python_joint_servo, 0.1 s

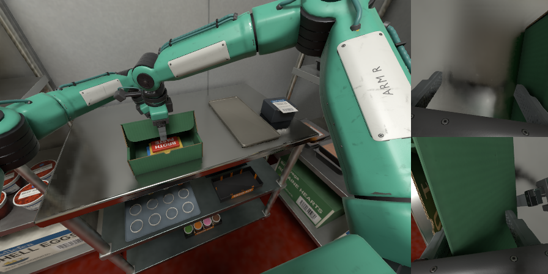R joints 125 14 -122 93 114 -63 -25, 620 -20 120, 21 2 -98, 98 5 21, 77. L joints 97 6 -104 46 121 -71 -52, 774 -24 46, 1 -37 -93, -100 -4 0, 110. Torso joints 566. Base. Head -18 40. Camera 137 -26 466, 73 -24 -65, -31 -95 0
right.servo_j([2.189, 0.244, -2.131, 1.630, 1.984, -1.104, -0.441])
right.gripper.move(0.077)
left.servo_j([1.690, 0.101, -1.814, 0.807, 2.118, -1.240, -0.912])
left.gripper.move(0.110)
torso.move(0.566)
base.move(0.000, 0.000, 0.000)
head.move(-0.313, 0.698)

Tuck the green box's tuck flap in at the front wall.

right.servo_j([2.165, 0.249, -2.122, 1.638, 2.020, -1.133, -0.452])
right.gripper.move(0.085)
left.servo_j([1.690, 0.101, -1.814, 0.806, 2.118, -1.241, -0.913])
base.move(0.000, 0.000, -0.001)
